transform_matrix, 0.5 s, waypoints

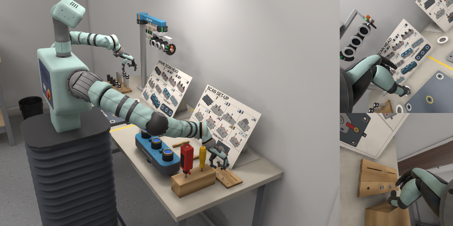R 513 -501 851, -19 -18 -97, 69 -72 0, 8, tips 14 24 91, 14 55 92, 5 36 63. L 442 299 1090, 0 1 -100, -100 9 0, 40, tips 13 -3 105, 13 -75 105, 6 -37 62. Base. Camera -284 -1411 1746, 45 77 -46, 86 -50 1
right matrix: 0.700 0.689 -0.189 0.513 0.666 -0.725 -0.176 -0.501 -0.258 -0.003 -0.966 0.851; gripper: 0.008; thumb: 0.014 0.024 0.091; index: 0.014 0.055 0.092; middle: 0.005 0.036 0.063
left matrix: -0.085 -0.996 -0.002 0.442 -0.996 0.085 0.006 0.299 -0.006 0.002 -1.000 1.090; gripper: 0.040; thumb: 0.013 -0.003 0.105; index: 0.013 -0.075 0.105; middle: 0.006 -0.037 0.062
base: 0.000 0.000 0.000

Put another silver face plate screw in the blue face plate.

right matrix: 0.624 0.694 -0.360 0.519 0.603 -0.720 -0.344 -0.495 -0.498 -0.002 -0.867 0.812; gripper: 0.009
left matrix: -0.085 -0.996 -0.001 0.443 -0.996 0.085 0.006 0.300 -0.006 0.002 -1.000 1.090; thumb: 0.013 -0.004 0.105
